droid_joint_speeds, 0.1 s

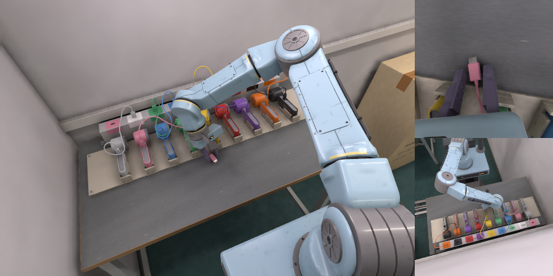R joints 22 72 63 104 -84 90 19, 482 128 23, -36 -13 -92, -36 93 0, 27. Torso joints 527. Base. Camera 18 260 640, 65 -19 -73, -36 -93 -8

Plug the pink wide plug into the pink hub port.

[0.00, 0.00, 0.00, 0.00, 0.00, 0.00, 0.00, 1.00, 0.000, 0.000, 0.000, 0.00]
